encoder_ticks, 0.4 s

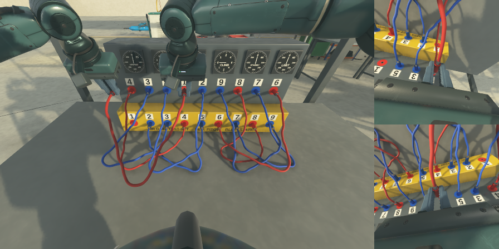R joints 122 10 -104 86 98 -78 74, 519 10 243, 42 -1 -91, 1 100 0, 14. L joints 107 51 -84 102 85 -90 50, 527 235 244, 42 -1 -91, 1 100 0, 14. Torso joints 357. Base. Head 0 40. Camera 115 0 445, 77 0 -64, 0 -100 0
3441,2164,862,3024,3166,1158,2893,14,3260,2625,1093,3203,3014,1021,2620,14,357,0,0,2048,2049,2498

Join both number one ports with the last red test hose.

3389,2132,850,2916,3138,1178,2826,0,3230,2685,1089,3253,2999,1047,2605,0,357,0,0,2048,2048,2498
